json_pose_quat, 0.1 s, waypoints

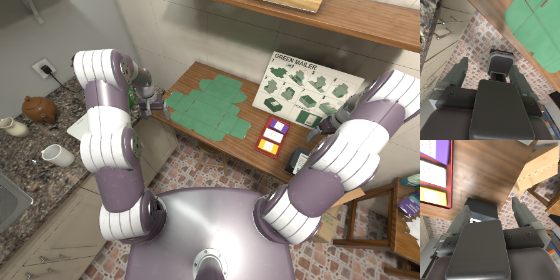R 398 -504 121, 0 0 -100, 0 -100 0, 94. L 513 250 138, 0 0 -100, 0 -100 0, 94. Base. Head 0 60. Camera 8 -4 791, 50 0 -87, 0 -100 0
{"right": {"position": [0.398, -0.504, 0.121], "rotation": [0.001, -1.000, 0.000, 0.001], "gripper": 0.094}, "left": {"position": [0.513, 0.250, 0.138], "rotation": [0.001, -1.000, 0.000, 0.001], "gripper": 0.094}, "base": [0.000, 0.000, 0.000], "head": [-0.001, 1.048]}

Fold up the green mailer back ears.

{"right": {"position": [0.398, -0.504, 0.122], "rotation": [0.000, -1.000, 0.000, 0.000]}, "left": {"position": [0.514, 0.250, 0.138], "rotation": [0.000, -1.000, 0.000, 0.000]}, "base": [0.025, 0.052, -0.095], "head": [-0.004, 1.044]}
